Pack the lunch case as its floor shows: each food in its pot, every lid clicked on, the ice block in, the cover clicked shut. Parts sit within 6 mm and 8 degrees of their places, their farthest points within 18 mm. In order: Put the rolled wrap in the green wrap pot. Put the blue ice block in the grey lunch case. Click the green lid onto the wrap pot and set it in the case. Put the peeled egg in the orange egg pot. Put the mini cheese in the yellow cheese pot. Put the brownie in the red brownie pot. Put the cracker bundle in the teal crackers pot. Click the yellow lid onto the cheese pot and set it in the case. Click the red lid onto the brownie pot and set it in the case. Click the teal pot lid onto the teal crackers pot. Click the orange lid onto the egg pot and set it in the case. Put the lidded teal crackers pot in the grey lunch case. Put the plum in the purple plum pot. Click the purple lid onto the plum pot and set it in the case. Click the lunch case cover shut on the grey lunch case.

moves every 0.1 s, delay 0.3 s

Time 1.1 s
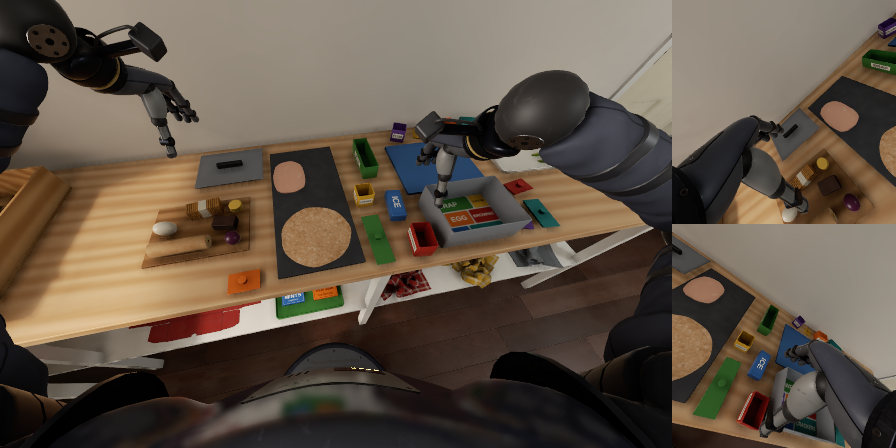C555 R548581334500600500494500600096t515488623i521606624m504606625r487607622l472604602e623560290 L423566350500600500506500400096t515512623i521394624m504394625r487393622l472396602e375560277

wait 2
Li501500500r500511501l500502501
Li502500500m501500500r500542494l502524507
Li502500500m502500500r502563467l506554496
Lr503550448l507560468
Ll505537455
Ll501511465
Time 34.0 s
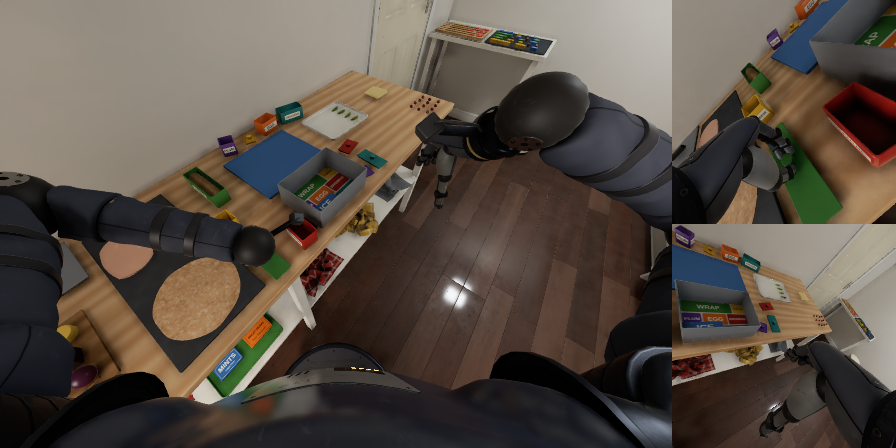C555 R548581334500600500494500600096t515488623i521606624m504606625r487607622l472604602e624559289 L450637321500600500566500425013t515469624i524442626m506440625r490460560l479460554e392560296

L475466526499501500500r499499498
L468475533
L464484537e483487479
L463491538r500498499l500499500e487491483
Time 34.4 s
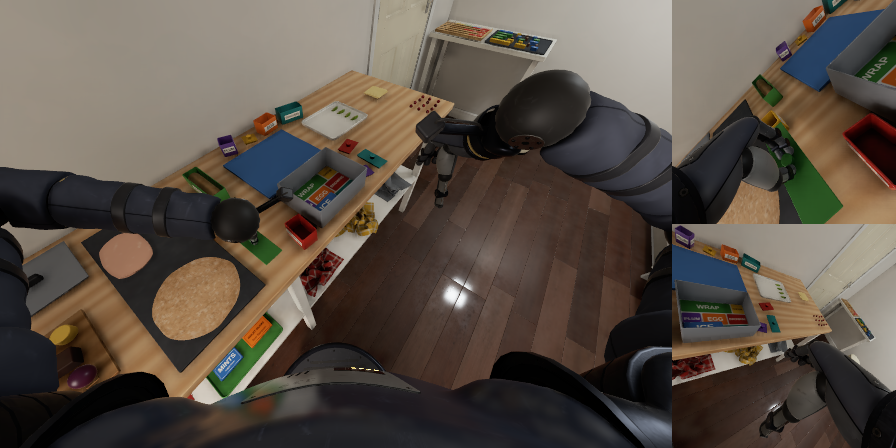C555 R548581334500600500494500600096t515488623i521606624m504606625r487607622l472604602e623559290 L444621326500600500566500425013t515469624i524441626m506441625r490459557l479459552e387551292

L463496538e489497486
L463499538501500500500e493500490
L463501538e496502494
L463502539e498504498
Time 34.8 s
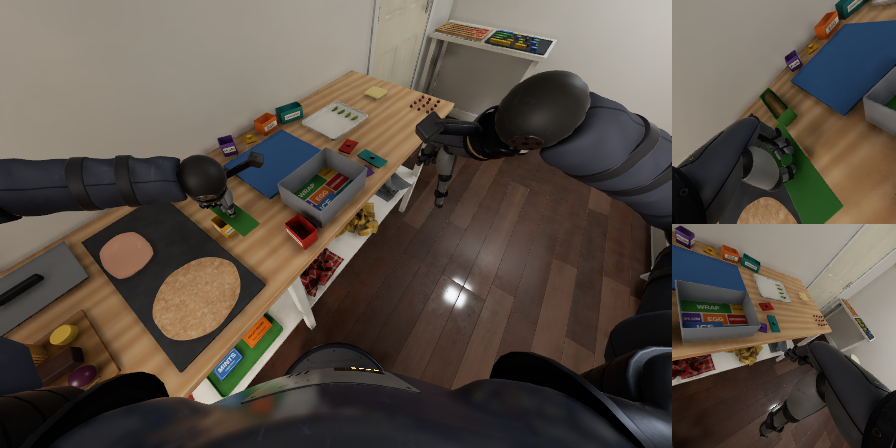C555 R548581334500600500494500600096t515488623i521606624m504606625r487607622l472604602e624559289 L429616342500600499565499424013t515469624i524441626m506440625r490457556l478458551e379545283

L463503539e500502501
L463504538e504502506
L463504538e506503508
L465503537501501500500e508504511
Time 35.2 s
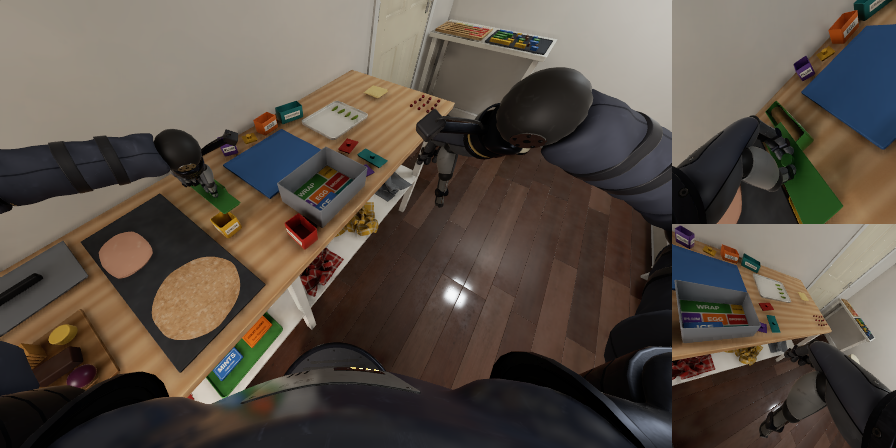C555 R548581334500600500494500600096t515488623i521606624m504606625r487607622l472604602e624559290 L412616359501600499565499424013t515469624i524441626m506440625r490457556l478458551e377546280

L471503530
L480502522
L490502512
L497501504
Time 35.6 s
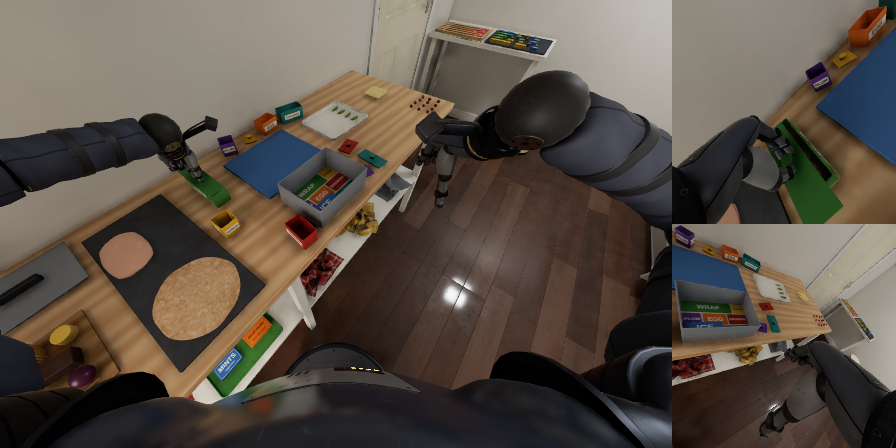C555 R548581334500600500494500600096t515488623i521606624m504606625r487607622l472604602e624559289 L395617376501600500565499424013t515469624i524441626m506440625r490457556l478458551e380547284

L499500501
hold
hold
L501507502504499496500
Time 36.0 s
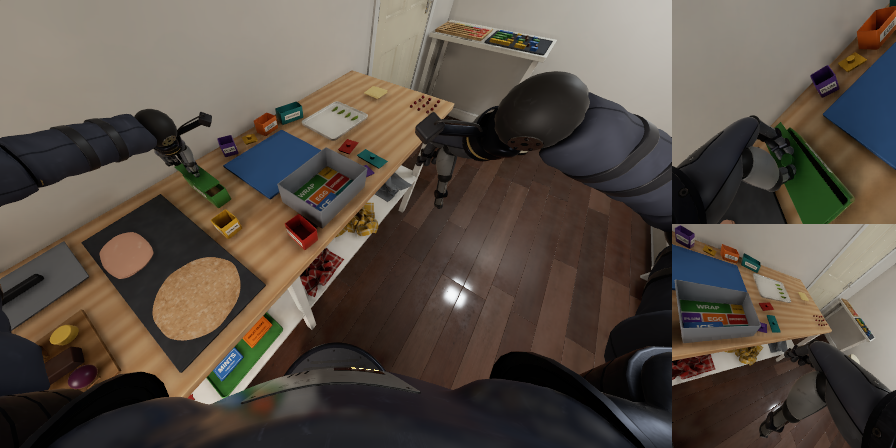C555 R548581334500600500494500600096t515488623i521606624m504606625r487607622l472604602e624559289 L391618380500600500565500424013t515469624i524441626m506440625r490457556l478458551e382548287

L501513503508498492500
L500515501507499492500
L499512499506500495500
L498508498
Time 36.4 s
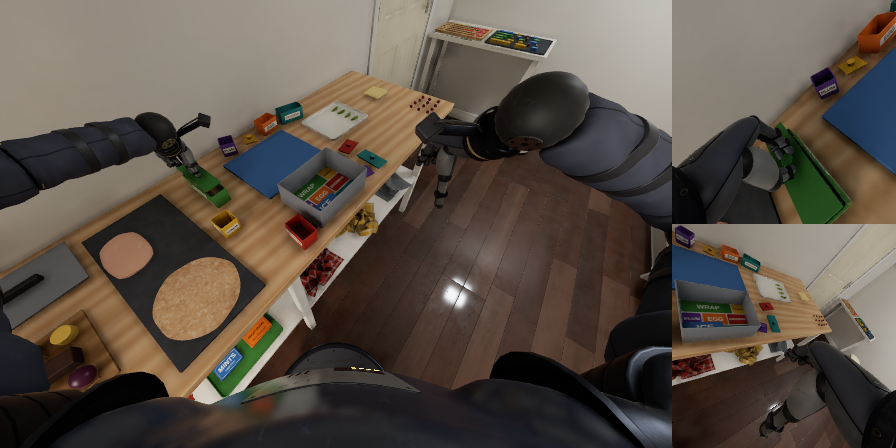C555 R548581334500600500494500600096t515488623i521606624m504606625r487607622l472604602e624559289 L391620381504600504566500425013t515469624i524441626m506440625r490457556l478458551e381549286

L499503497500500500500
L500502499496500503500
L501503502493500505500
L502503503493500505500
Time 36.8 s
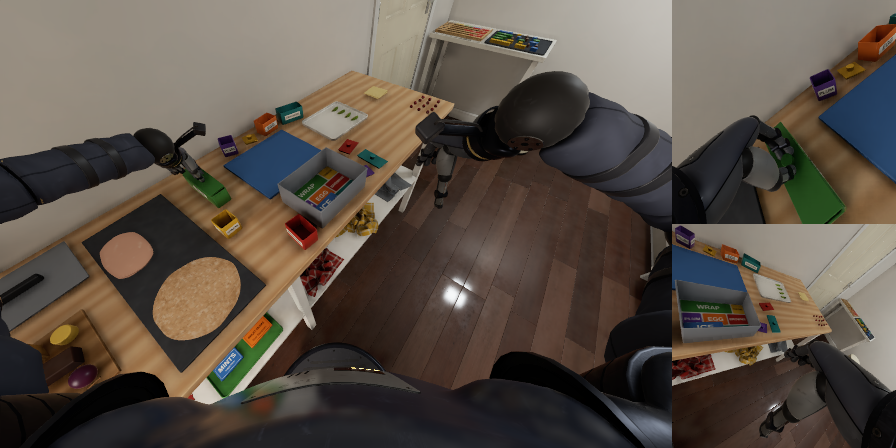C555 R548581334500600500494500600096t515488623i521606624m504606625r487607622l472604602e624559289 L391624381510599511566502425013t515469624i524441626m506441625r490457556l478458551e379553283

L502503503494500504500
L502503501496500503500
hold
hold
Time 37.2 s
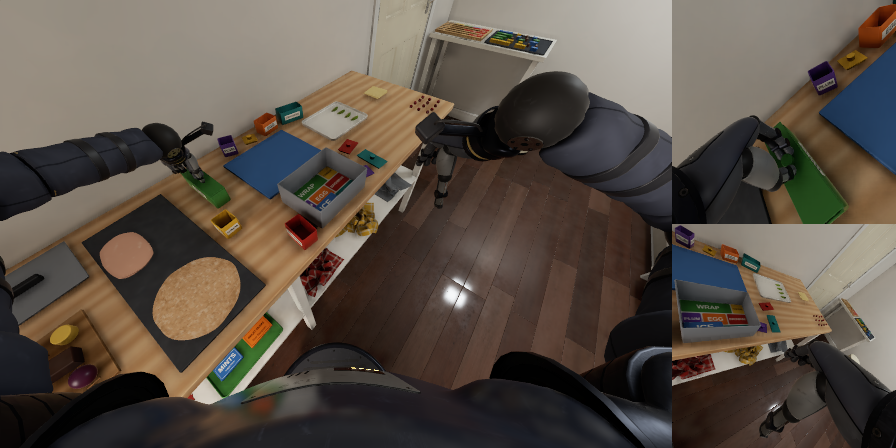C555 R548581334500600500494500600096t515488623i521606624m504606625r487607622l472604602e624559289 L391625382504600503566499425013t515470625i524442625m506441624r490457556l478458551e382552287

L500506500
L500508500
L500510500e502500502
L500512500499500499500
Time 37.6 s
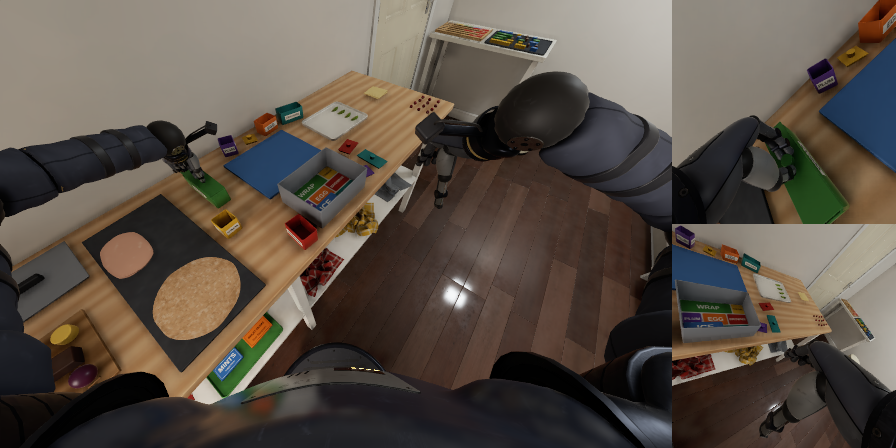C555 R548581334500600500494500600096t515488623i521606624m504606625r487607622l472604602e624559290 L391625382502600501566499425013t514470625i524442625m506441625r490457556l478458551e384552289

L501514499m501502500
L501516499
Lm500503499
L501517499
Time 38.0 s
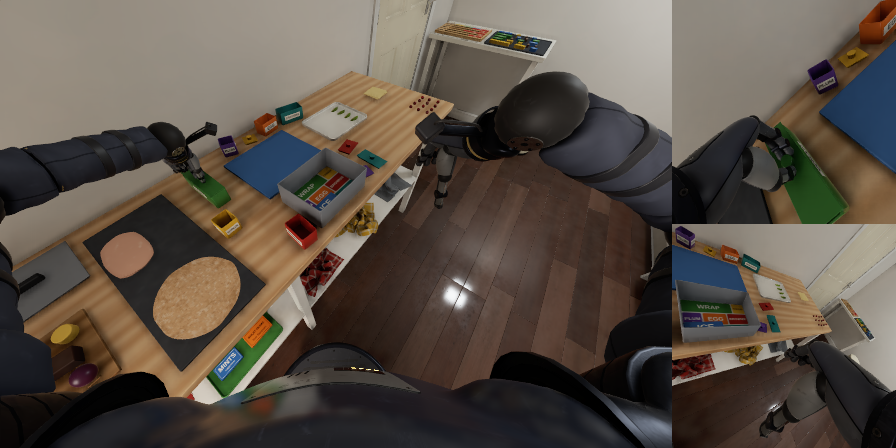C555 R548581334500600500494500600096t515488623i521606624m504606625r487607622l472604602e623559290 L391625383502600502566500425013t514470625i523443625m506442624r490457556l478458551e384552290

hold
hold
hold
L501519499
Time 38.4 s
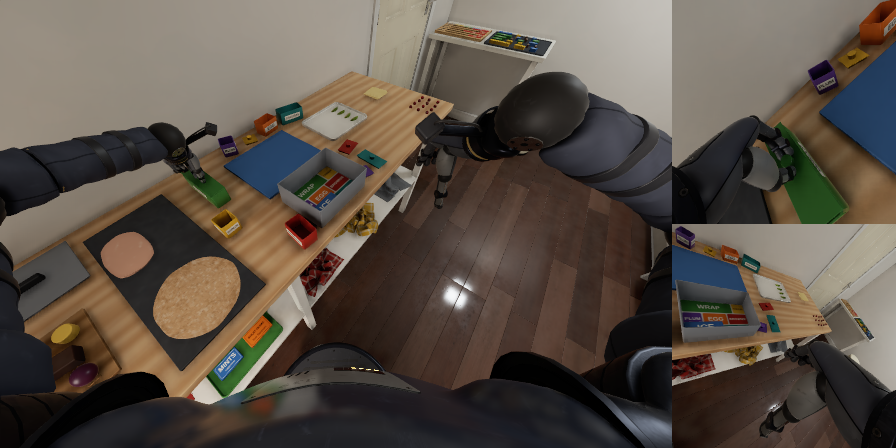C555 R548581334500600500494500600096t515488623i521606624m504606625r487607622l472604602e623559291 L391625383502600502566500425013t514471625i523443625m506442624r490457556l478458551e383552290

L501521499
L501524499
L501526499
hold
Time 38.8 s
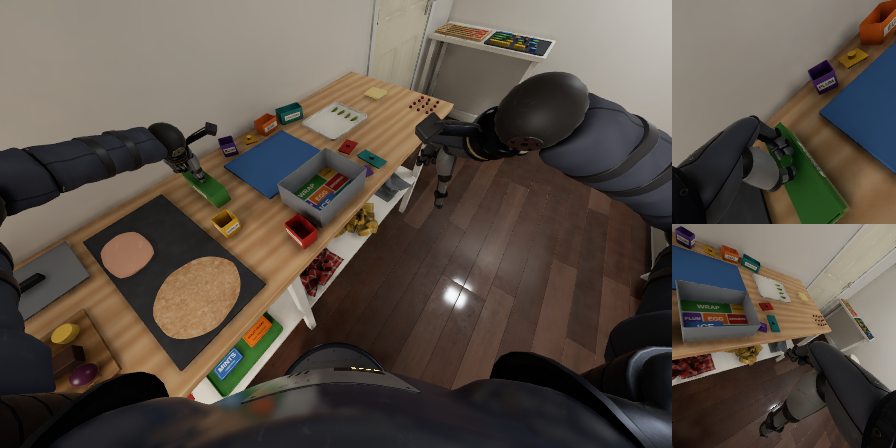C555 R548581335500600500494500600096t515488623i521606624m504606625r487607622l472604602e623559291 L391625383502600502566500425013t514471625i523443625m506442624r490457556l478458551e383552290

hold
L501529499
L501531499
L501533499
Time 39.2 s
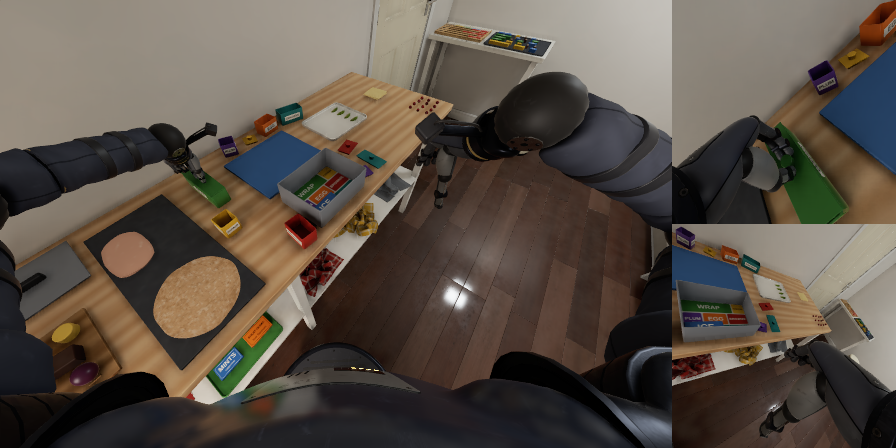C555 R548581335500600501494499600096t515488623i521606624m504606625r487607622l472604602e623560291 L390626384502600503566501425013t514471625i523443625m506442624r490457556l478458551e383552291

L501535499
hold
hold
L501537499
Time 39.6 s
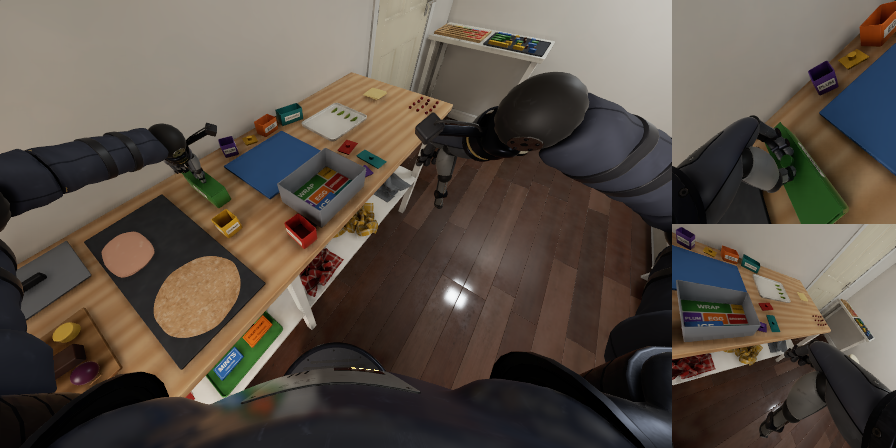C555 R548581335500600501494499600096t515488623i521606624m504606625r487607622l472604602e623560292 L390626384502600503567501425013t514471624i523443625m506442624r490457556l478458551e383553292

L501539499
hold
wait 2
L501534499
L501527499
